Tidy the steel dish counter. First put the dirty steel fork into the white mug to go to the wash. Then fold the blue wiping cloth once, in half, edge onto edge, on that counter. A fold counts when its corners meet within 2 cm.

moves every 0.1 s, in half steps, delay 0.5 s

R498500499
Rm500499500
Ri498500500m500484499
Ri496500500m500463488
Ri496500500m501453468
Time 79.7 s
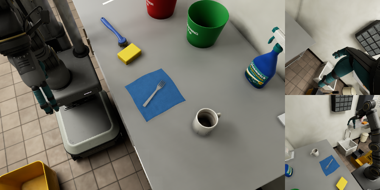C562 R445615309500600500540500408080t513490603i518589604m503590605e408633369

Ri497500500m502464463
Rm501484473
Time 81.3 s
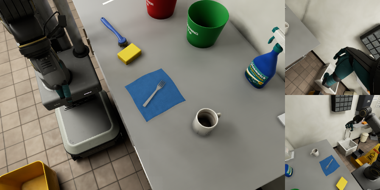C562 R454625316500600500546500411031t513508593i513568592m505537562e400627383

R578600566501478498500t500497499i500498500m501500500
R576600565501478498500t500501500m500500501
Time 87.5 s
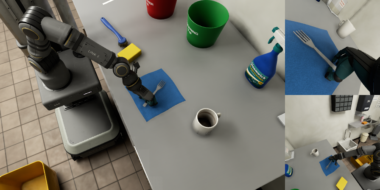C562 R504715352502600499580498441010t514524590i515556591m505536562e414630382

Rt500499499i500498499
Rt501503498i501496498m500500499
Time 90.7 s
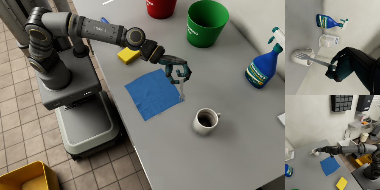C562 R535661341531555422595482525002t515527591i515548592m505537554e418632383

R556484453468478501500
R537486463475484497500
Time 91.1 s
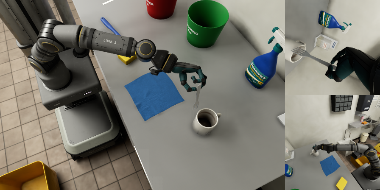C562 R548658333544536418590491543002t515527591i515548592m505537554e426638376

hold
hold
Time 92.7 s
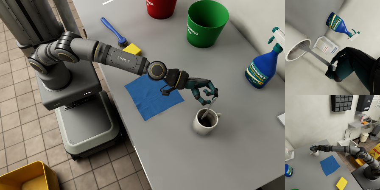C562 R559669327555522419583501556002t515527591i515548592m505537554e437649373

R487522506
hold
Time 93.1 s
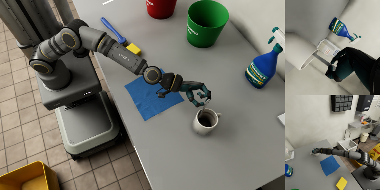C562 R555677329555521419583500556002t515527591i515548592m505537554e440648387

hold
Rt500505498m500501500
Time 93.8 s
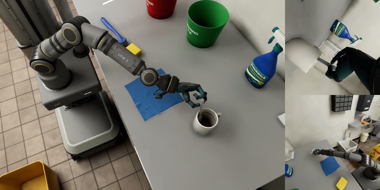C562 R553680331554521419583500556002t515527591i515548592m505537554e441648391

Rt499484499m500500504
Ri500505499
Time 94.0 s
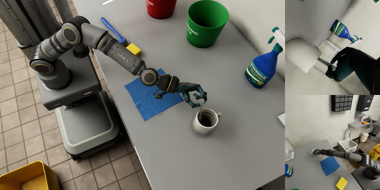C562 R553680331554521419583500556002t515528592i515548594m505537554e441648391

Rt499497499
Ri500501500
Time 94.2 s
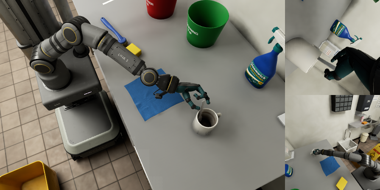C562 R553680331554521419583500556027t514513603i512569606m505537558e441648391

hold
hold
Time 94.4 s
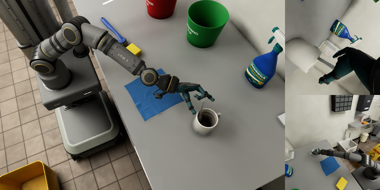C562 R553680331554521419583500556055t514494604i513586604m505537560e441648391

R485494516502500501500t500508501i500497501
R470488536507500505500t500513502i500492502
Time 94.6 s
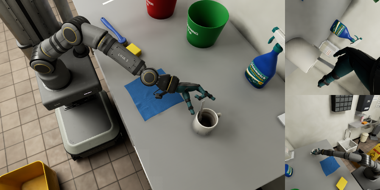C562 R553680331554521419583500556060t513491604i513589604m505537562e441648391

R449482558514502509500t500516501i500489501
R433482565522502515500t500513500i500486500
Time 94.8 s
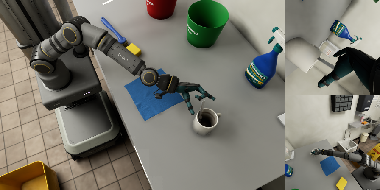C562 R553680331554521419583500556061t513490603i513589604m505537562e441648391

R433490554525504518500t500511500i500488500
R439498537525504518500t500512500i500488500
R447504521525504518500t500508500i500487500
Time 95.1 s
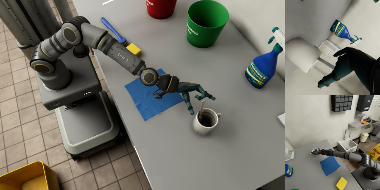C562 R553680331554521419583500556059t513491603i513589604m505537562e440647392

R452504514523504517500i500489500
R455498511523502517500t500502500i500495500
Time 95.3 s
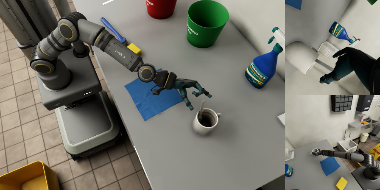C562 R550679335554524419583500556046t513501605i513582605m505537562e437643394

R455496511522502517500t500503500i500497500
R455496511523502517500t500503500
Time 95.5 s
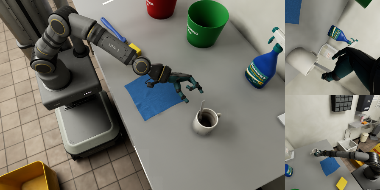C562 R544678340552532421584500555034t513508605i513573605m505537562e430638394

R448500513529502519500i500497500
R439504514534502523500t500512497i501487497m500500498
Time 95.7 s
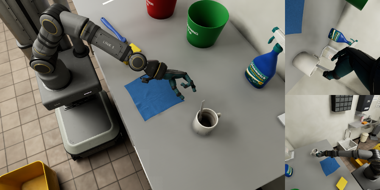C562 R540679343549541423584501554024t513515605i513566605m505537562e425635391

R430506515539504527500t500502500i500499500m500499500
R426506515543504529500i499503500m500500501
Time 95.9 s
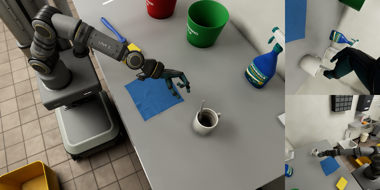C562 R536680343546548425585501553020t513516605i513561605m505537562e421633385

R425508517543504529500m500500501
R424510514544504529500
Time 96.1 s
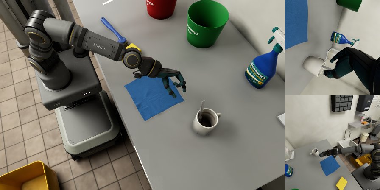C562 R533680344543554428585502552018t513518605i513560605m505537562e417632379

R424510514544504531500
R425510512544504531500
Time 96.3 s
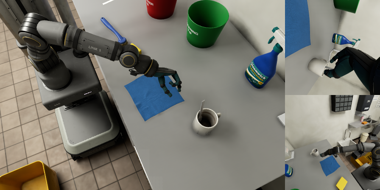C562 R528681345539563432586503552013t513521604i513556605m505537562e413632376

R425510512544504531500
R425512512543506529500
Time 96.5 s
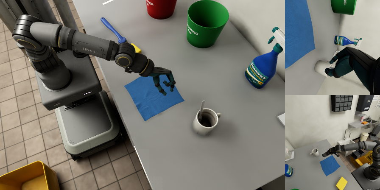C562 R522682347532573439586504551011t513522604i513556605m505536562e409631374

R426512511543506529500
R426514511542506531500
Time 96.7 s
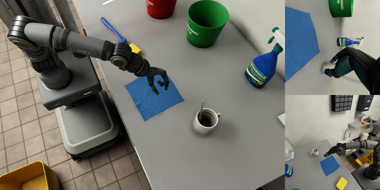C562 R516683349526581448586505550014t513521605i513558605m505537562e406631373

R433512509539504527500
R444510507532504523500
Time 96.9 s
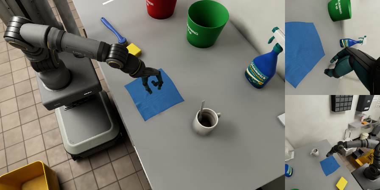C562 R509684350518589458586506550014t513521605i512559605m505537562e404630372

R462506505522502517500
hold
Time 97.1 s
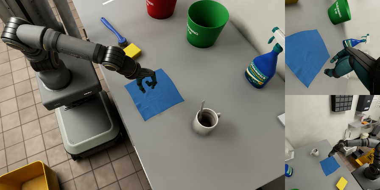C562 R503685352510594469586507550014t513520605i512559605m505537562e402630371

hold
hold
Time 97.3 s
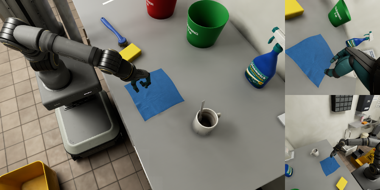C562 R497686353502598480587509549014t513520605i512559605m505537562e401630370

hold
R500524494
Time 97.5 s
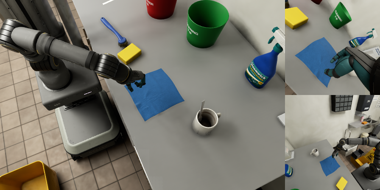C562 R492687354495599490586510549014t513520605i512559605m505537562e399631369

R502552490500502500500
R501586485500504500500
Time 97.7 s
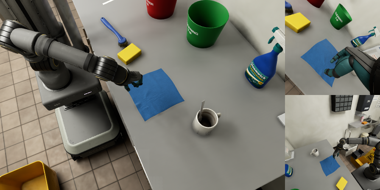C562 R490688355491599494586510549014t513520605i512559605m505537562e399631369

R502604484
R501598485
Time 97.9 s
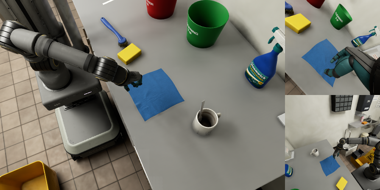C562 R489688355491599495586511550014t513520605i512559605m505537562e399631368

R501578492501502498500
R500554496
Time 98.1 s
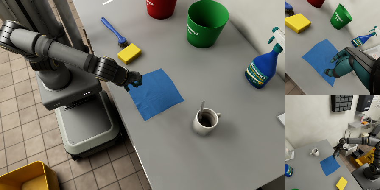C562 R489689355491599495586511549014t513520605i512559605m505537562e399631368

R499536497
R499522497
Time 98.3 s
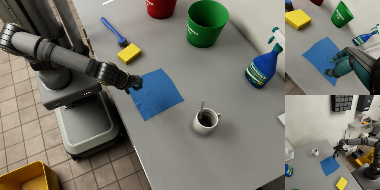C562 R490695354490599495587511549014t513520605i512559605m505537562e400632366

R496510499
R483504494500502500500
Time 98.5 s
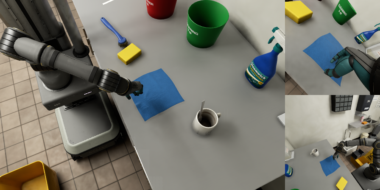C562 R490703353490599495587511548014t513520605i512559605m505537562e401634363

R464502487500506500500i500501501
R442502478500508500500
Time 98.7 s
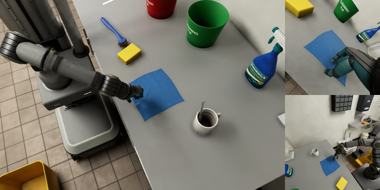C562 R490709352491599495587511548014t513520605i512559605m505537562e401635361

R426504475501510498500
R423506473505510493500i501499500
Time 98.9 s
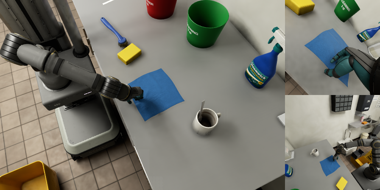C562 R490711352491599495587510548014t513520605i512559605m505537562e402636360

R427508477507510486500
R441510480514506475500i501498500
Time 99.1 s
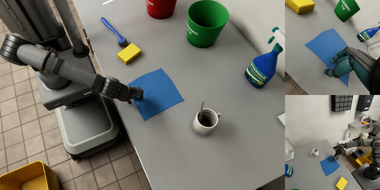C562 R490711352491600495588510547014t513520605i512559605m505537562e401636360

R456512486517504466500
R468512488519502460500
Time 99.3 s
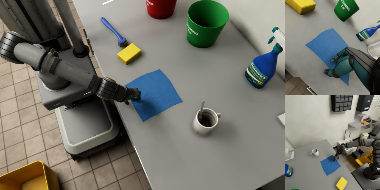C562 R486711351492600495589509546015t513520605i512560605m505537562e399634362

R474512490521500456500i500497500
R478514492521500455500i500496500
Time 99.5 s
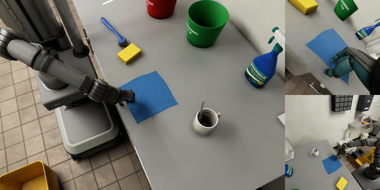C562 R480711349493600496590508543015t513520605i512560606m505537562e394633364

R480514490521500455500
R482514491519500454500i501495499
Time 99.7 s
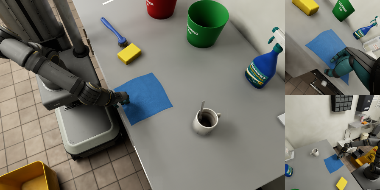C562 R475711347499600499591501541015t513520605i513560605m505537562e388632365

R481514493519500454500i501494499
R481512493520500452500
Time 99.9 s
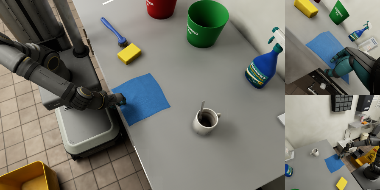C562 R473712347510599505591489540016t513520605i513561606m505537562e381635361

R481512493522500453500i500495499
R484510492522500453500i500495499
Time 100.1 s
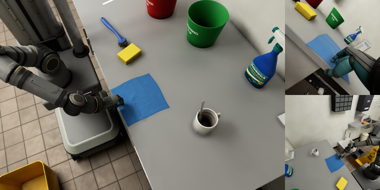C562 R471713346523597510589475539016t513520605i513561606m505537562e374641356

R488506491522500453500i500495499
R502502477521500455500
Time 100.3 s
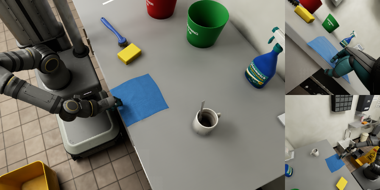C562 R470714346535592516585462537016t513520605i513561606m505537562e366649351

R518500462518500458500
R530502454515500465500i500502501
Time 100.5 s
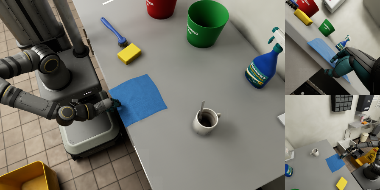C562 R469714345547586520579449535015t513520605i513560606m505537562e360658347

R532504454512500473500i500504501
R523504468509500482500
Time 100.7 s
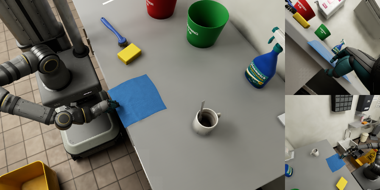C562 R468715345558578525571437531015t513520605i513558605m505537562e354668345

R513502482
hold
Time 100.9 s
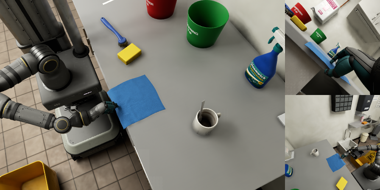C562 R468715344567568530562427527013t513520605i513555605m505537562e351679344

hold
hold
